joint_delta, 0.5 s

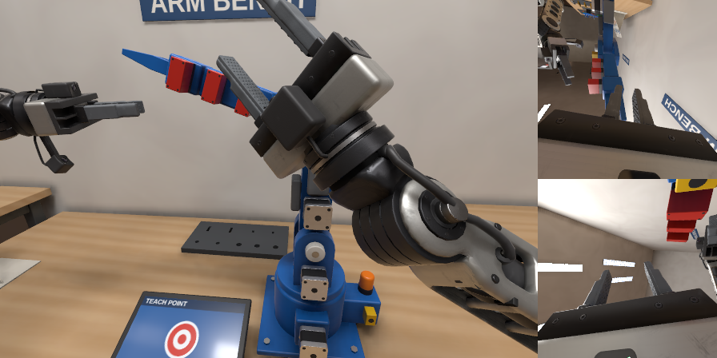R joints 73 11 -61 116 -46 -24 25, 354 135 492, 19 70 68, 20 65 -73, 57. L joints 101 88 -77 82 -10 68 -72, 442 389 418, 49 -87 5, 86 49 11, 19. Torso joints 230. Base. Head 20 20. Camera 128 32 444, 88 32 -34, 34 -94 0

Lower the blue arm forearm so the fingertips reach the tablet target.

R627414438554863021314507 B500500500
